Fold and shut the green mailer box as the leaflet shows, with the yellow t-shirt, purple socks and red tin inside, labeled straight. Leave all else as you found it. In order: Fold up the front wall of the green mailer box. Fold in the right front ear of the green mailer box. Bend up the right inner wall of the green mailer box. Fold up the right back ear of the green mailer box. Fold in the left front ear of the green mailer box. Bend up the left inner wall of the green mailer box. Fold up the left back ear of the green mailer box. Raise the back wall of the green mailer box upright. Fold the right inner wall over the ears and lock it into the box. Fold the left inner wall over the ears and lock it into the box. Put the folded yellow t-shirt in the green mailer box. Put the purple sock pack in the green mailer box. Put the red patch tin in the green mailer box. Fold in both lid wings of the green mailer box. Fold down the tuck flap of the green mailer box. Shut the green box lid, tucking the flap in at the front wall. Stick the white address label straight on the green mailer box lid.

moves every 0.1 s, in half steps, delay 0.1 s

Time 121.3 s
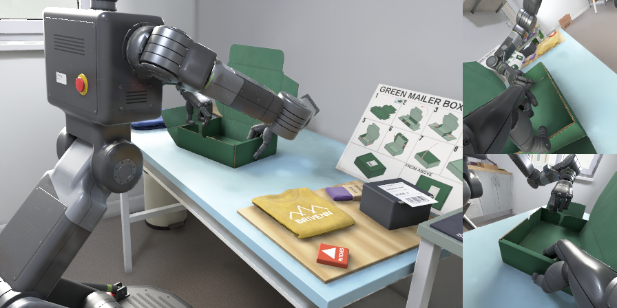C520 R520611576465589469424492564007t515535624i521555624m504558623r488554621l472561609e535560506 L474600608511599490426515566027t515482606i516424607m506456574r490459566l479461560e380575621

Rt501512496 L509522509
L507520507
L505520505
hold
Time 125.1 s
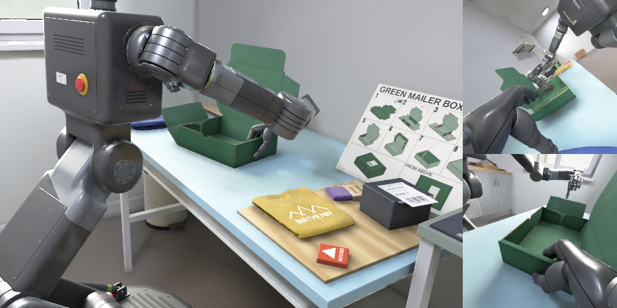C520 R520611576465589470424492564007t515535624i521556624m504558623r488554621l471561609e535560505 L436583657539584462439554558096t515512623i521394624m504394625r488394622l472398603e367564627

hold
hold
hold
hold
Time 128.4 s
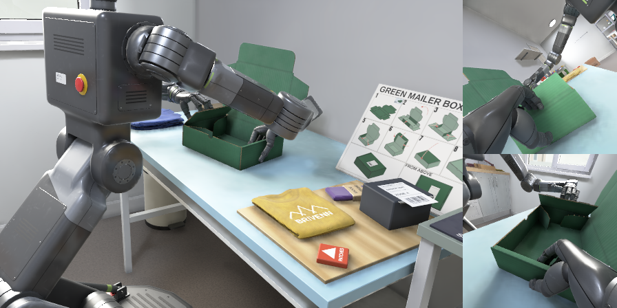C520 R521611574464587468425493566018t515522626i520552623m504558623r488551620l472561609e535560505 L474597620545578456444563554063t515491624i520413626m504412625r488415622l473413610e380583614

L518512487529500530500i500489499m500497501e498476527
L508506497519500517500i501508500m500501500e497480521
L502504502507498507500i501513501m500504500
Li500511501m500504500
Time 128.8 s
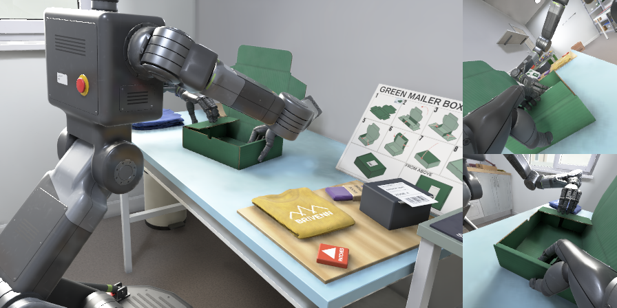C520 R521611574464587467424493565017t515523626i520552623m504558623r488552620l472561609e536560506 L476598618534588468437547562066t515491624i521410625m504409626r488415622l473413610e380579618

Rr500502501 Li500505500m500506500
Li500504500m501507500
Lm501507500
Li500503500m501507499
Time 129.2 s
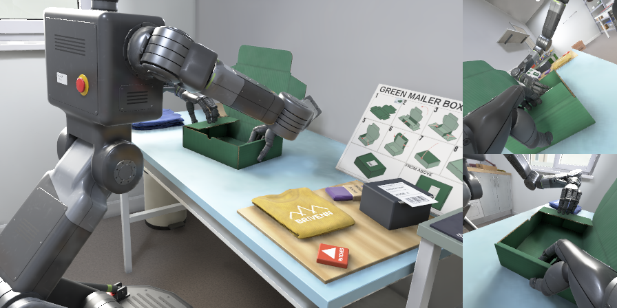C520 R521611574464587467424493565016t516524626i520552623m504558623r488552620l472561609e535560506 L476598618534588468436547561062t515491624i521415625m504412626r488415622l473413610e380579618

Rr499502501 Lm501507499
hold
Lm500506500
hold
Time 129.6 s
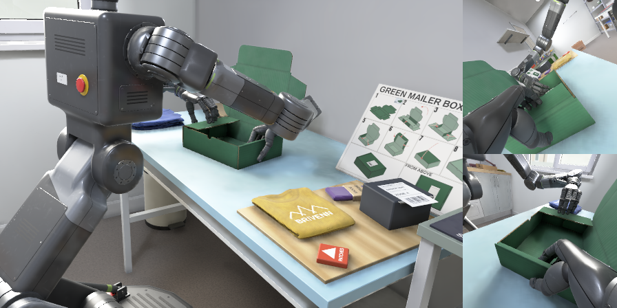C520 R521611574464587467424493565016t515524626i520552623m504558623r488552620l472561609e535560506 L476598618534588468436547561060t515491624i521416625m504414625r488415622l473413610e379579618

R489528494490504512500 L501504504500502502500m500506500
R494526491491506509500r500502501 L508504501500504502500i501500500
R502524486495510507500 L516504497500504502500i500499500
R507522483497514507500r500502501 L519502495500504502500m500504499
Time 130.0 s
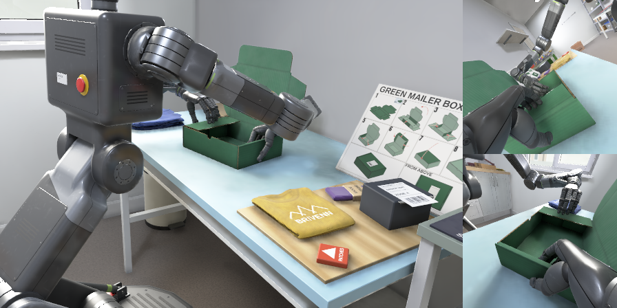C520 R521611574464588469425493566014t515526625i520552623m504558623r488554620l472561609e536560504 L478598618533588467437547562058t515491624i521417625m504418625r488415622l473413610e382579618

R511520480499514506500r500502501 L519502495500504500500
R509520482499512506500 L514502496m500501500
Rr500501501 Lm500499501
Rr499501500 Lm500498501
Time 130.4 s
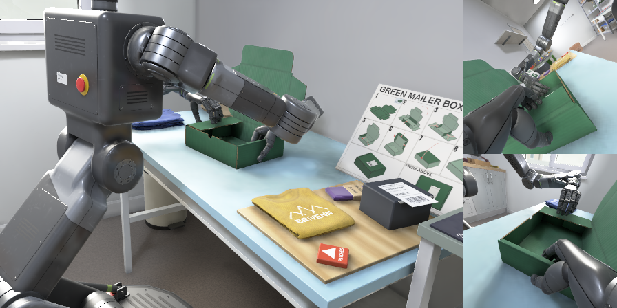C520 R523611573464589473428492569009t516531625i520553623m504558623r488557621l472561609e537561500 L480598618533588467439547563058t515491624i521416625m504420624r488415622l473413610e384579618

R502520489493506507500i500499500 Lm500497501
Rt501520493i500497499m500499500 L504502499501502504500t500496500i500503500m500500501r500503500l500502500
Rt503531487i500491496m500496498r500499500 L509506505505504507500t500495500i500505500m500500501r500505500l500503500
Rt504537483i499487494m500494498r500498500l501500500 L514510510512506510500t500495500i500505500r500505500l500503499
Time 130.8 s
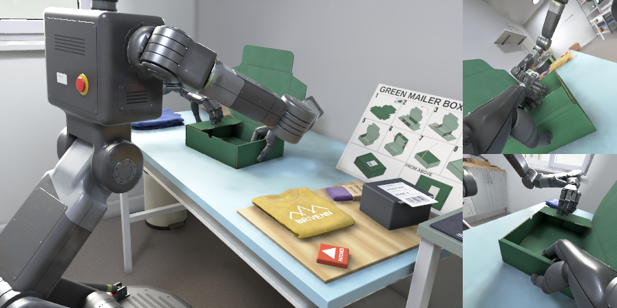C520 R523612573464589472428493569007t516533624i521553623m504556623r488559620l472561609e537560500 L481599618531589467439545565055t515488624i521419625m504418625r488417622l473415610e386578619

Rt504536483r500498500 L516512512514508514500t500501500i500505500r500505500l500503499
Rt504536483i499486494m500497499 L516514510517508516500t500499500i500501500m500501500r500505500l499504500
R501518492r500499500 L511520504521506519500t501493499i500503499m500503499l499505500
L506526499526502522500r500503500
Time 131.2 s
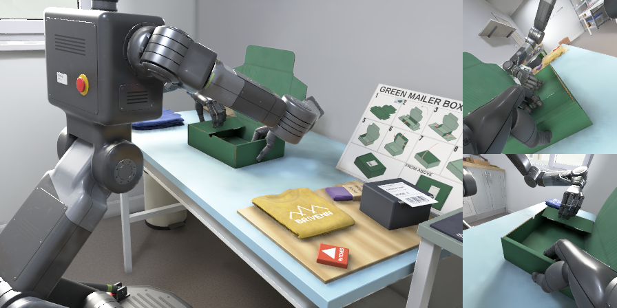C520 R523612573464589473429493570003t516536624i519554624m504554622r488557620l472561609e537560500 L483602620519596478438530573051t515486624i521421625m504418625r488423622l472420609e392574622

L504528497526500524500t500493500i500504500m500503500r500501500l500503500
L506530497524500526500t500495500i500504500m500503500r500502500l500503500
L506528497520500525500t500496500
L504524497520500523500t500495500i500504500m500503500r500502500l500503500
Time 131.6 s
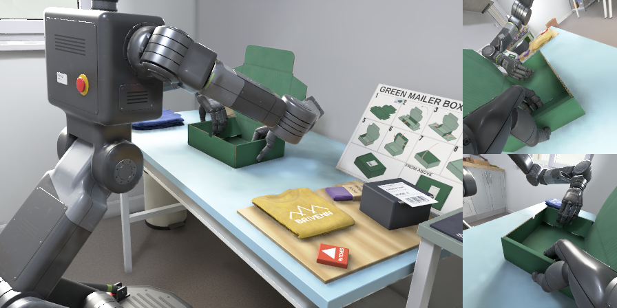C520 R523612573464589472428493570003t516536624i519555624m504554622r488557620l472561609e537560500 L483608621501600495435505576043t515482624i521425625m504422625r488425622l472424609e397571623

L502522500518500521500m500503500r500502500
L502518500515500518500t500495499i500503500r500502499l501502500
L500514502511500517500t500493499i500504500m500503500r500503499l501503500
L498510502508500513500t500492499i500505500m500503500
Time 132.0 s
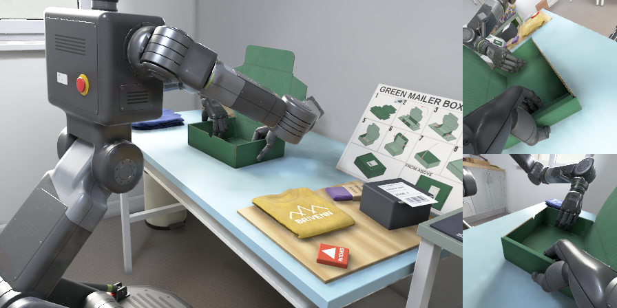C520 R523612573464589472428493569003t516536624i519555624m504554622r488557620l472561609e537560500 L482611621488599506436488576036t515478624i521428625m504425625r488427621l473427609e401569624

L500506502505500507500t500492499i500505500m500503500l500502500
L500504502t501492498i500505499m500504499r500502500l500503500
L498502502498500498500t501490498i500506499m500504499r500500501
L498502502493500497500t501489498i500507499m500504499l500503500
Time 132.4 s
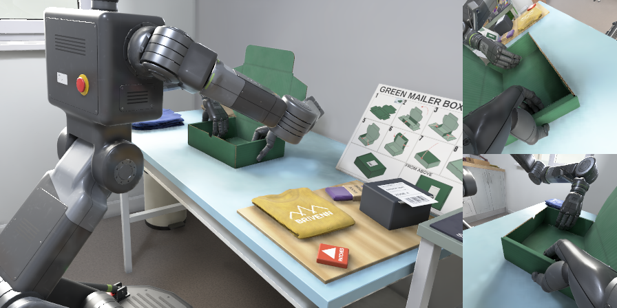C520 R523612573464589472428493569003t516536624i519555624m504554622r488557620l472561609e537560500 L482612622485599508436484575029t515474623i521431625m504428625r488429621l473430609e402569624

L496500503489500492500t501489498i500507499r500501500
L495500505484500486500t501488497i499509498m500505499
L495500507481498483500t501487497i499510498r500502500l500501500
L493500507479498481500t501487497i499511497m500506499r500502500l500501500
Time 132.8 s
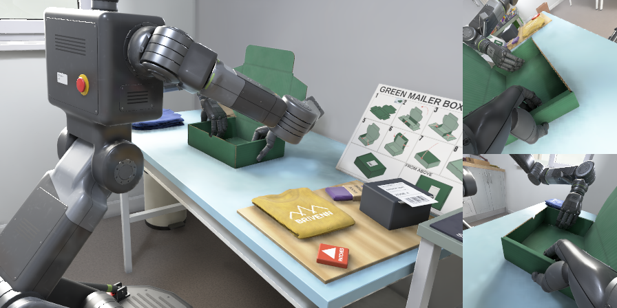C520 R523612573464589472428493569003t516536624i519555624m504554622r488557620l472561609e537560500 L481612622493600498435497576026t515471623i521431625m504429625r488429621l473432609e399571623

L493500507479500483500t501486497i500512497
L495502509479500483500t502486496i500513496m500507498r500503499l500502500
L495502509482500487500t502485496i500514496m501508498r500504499
L495502507482500489500
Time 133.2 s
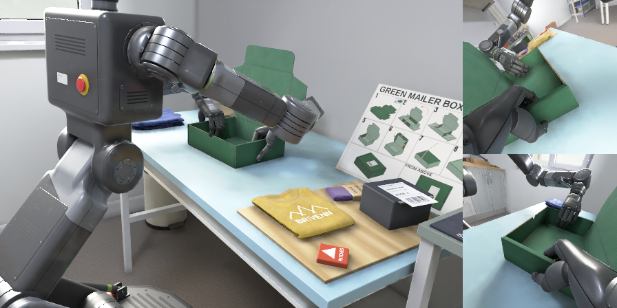C520 R523612573464589472428493569003t516536624i519555624m504554622r488557620l472561609e537560500 L481612623504599484436515576022t515469623i521432625m504430625r488430621l472432609e396573622

L495500507484500490500t502484496i499516496m500508498
L495500507486498490500t502483495m500508497
L497500505491498493500t502483494i500517495m500509497r500504499l501504499
hold
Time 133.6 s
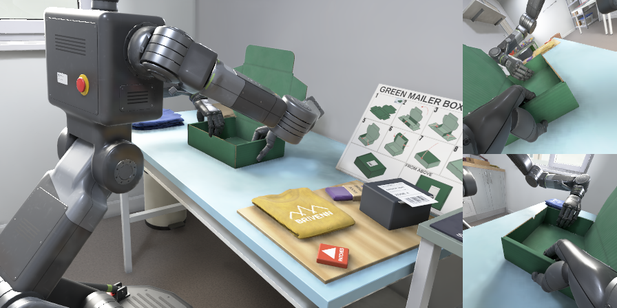C520 R523612573464589472428493569003t516536624i519555624m504554622r488557620l472561609e537560500 L480612623510596475438525574021t515468623i521432626m504431625r488430621l472431610e396574621

Lt503481494i500518494
hold
Rt503530485i501486494m500498499 L498500502502498500500t503479493i499517495r500504499l500503500
Rt502523490i502490496m500500501r500501501 L504502501511500508500t502485496i499513496m500507498l500502500
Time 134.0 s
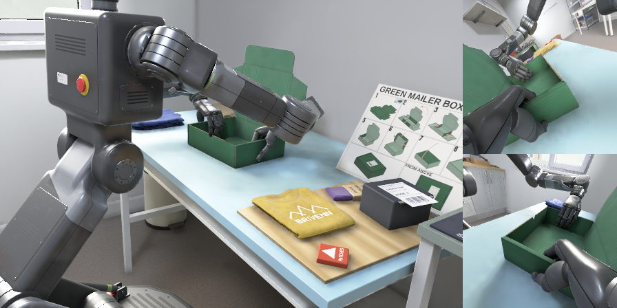C520 R523612573464589472428493569003t516536624i519555624m504554622r488557620l472561609e537560500 L480612623509597476438525574019t515467623i521433625m504432625r487431621l473431609e396574621

Rt501518493i502493498m500502501l500501500 L512502500523502517500t501491498i499510497m500505498r500503500l500503500
Rt500515495i501495498m500503501 L516504499530504522500t500495499i499508498m500504499r500502500
Rt500512496i500496499r499502501 L518506501532504523500t500496499i500506498m500503499l500501500
Rt500510497i500497499m500502501 L520508501532504523500t499497499i500504499m500501500l500501500
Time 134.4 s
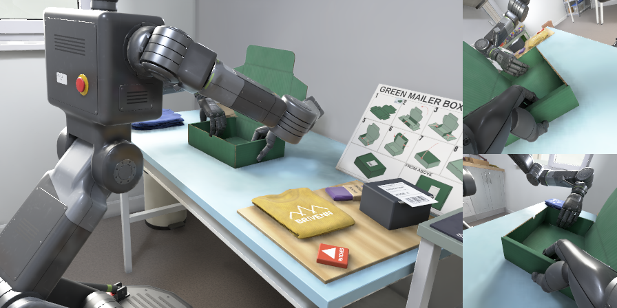C520 R523612573464589473429493570006t516535624i521556625m504556623r488557620l472562609e537560500 L482612624497600492438504578021t516470624i521435625m504433625r487433621l473434609e399571623

Rt500509497 L518508501529502520500t498497499i500503499
Rt500508498i500497499m500501501 L512506500518502513500t497496499m500499500
Rt499507498m500501500l501501500 L506502501t497496499i499502500
Rt499506498i500497499m500501500 Li500501500
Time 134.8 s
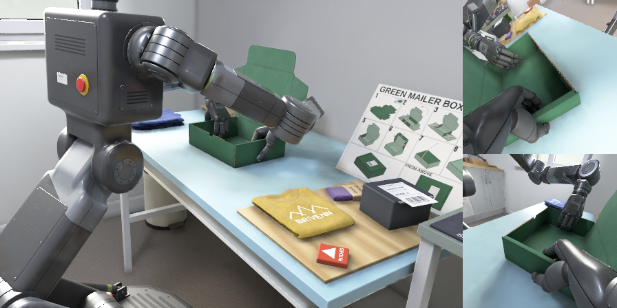C520 R523612573464589473429492570007t516535624i521557625m504558624r488557620l472562609e537561499 L484612624484598508441484579024t516473624i521435624m504433624r487433621l473435609e406568624

Ri500498499
Rt500510497i500496499r500502501 Lt499491498i500504499
Rt501521492i499490496m500497499r500501501 Lt500480494i499509497m500503499r500502500l500501500
Rt503532484i499483493m500493497r500499500 Lt502468487i499516495m500507498r500503499l500502500
Rt503534483i499483492m500493497 Lt502467486i499517495r500504499
Rt503534483i498482492m500495498 L502500500497500496500t502467486i499518494m500508498l500502500
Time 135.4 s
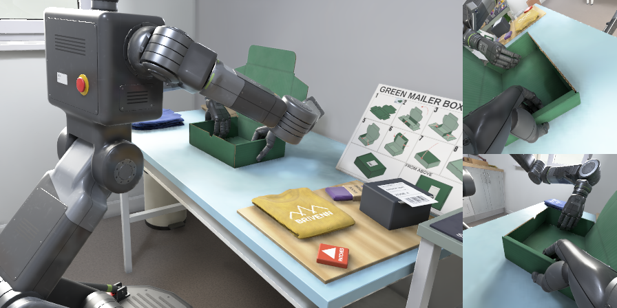C520 R523612573464589473429492570004t517537624i522556625m504555623r488557620l472562609e537561499 L484613624484598509441484579021t516471624i521436624m504434624r487434621l473436609e406568624

L500498502488500490500
L499498504479500483500r501503499
L499496504475500482500r501503499
L500496502477500481500t502473489r500503499
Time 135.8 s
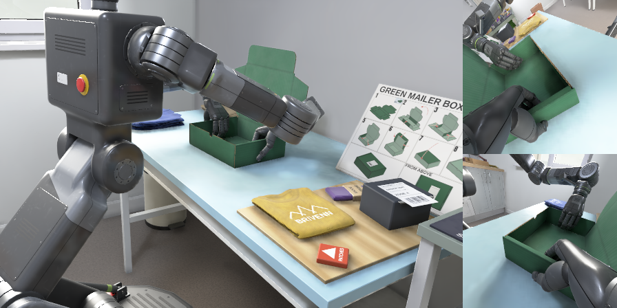C520 R523612573464589473429492570003t516537624i516556624m504555623r488557620l472562609e537561499 L483613625492600499440496580013t515466622i520438624m504437624r488436620l473437609e403569623

L502496502479500483500t502475490m501505498
L502496502481500485500i500515494r500503500
L502496500484500486500t502477490
L502496500484500486500t502475490i500518494m500508498r500504499l500503499
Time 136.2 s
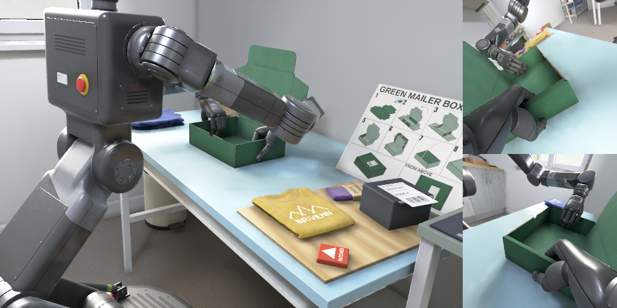C520 R523612573464589473429492570003t516537624i516556624m504554623r488557620l472562609e537561499 L482613626502599485440513579008t515462622i520440624m505438623r488438620l473437609e401571623

L502496500484500486500r500504499
L504494499486500488500
L504494499491498491500t502475489m500503499r500501500
Lt502474488i499513494
